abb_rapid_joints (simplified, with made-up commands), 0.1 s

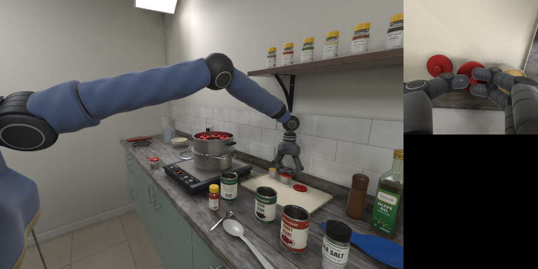R joints 30 110 -88 51 -50 47 39, 53 -1216 57, 0 0 -100, 99 17 0, 2, tips 0 -14 156, 15 11 158, -15 10 158. Torso joints 703. Base. Camera -575 -478 468, 90 -38 -22, -40 -92 -3
MoveAbsJ [30.0,109.9,-87.8,50.7,-50.4,46.8,39.4], v10, fine, tool0;
g_MoveTo 2.3;
Set_thumb [0.0,-14.2,156.3];
Set_index [15.2,11.2,157.7];
Set_middle [-15.2,9.9,157.8];
Set_torso [702.8];
Set_base [0.0,0.0,0.0];

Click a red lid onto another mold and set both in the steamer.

MoveAbsJ [29.7,109.8,-87.6,50.8,-50.6,46.7,39.3], v40, fine, tool0;
g_MoveTo 0.0;
Set_thumb [0.0,-10.9,155.9];
Set_index [15.2,8.8,158.6];
Set_middle [-15.2,8.1,158.6];
Set_torso [701.7];
Set_base [-0.1,0.0,0.0];
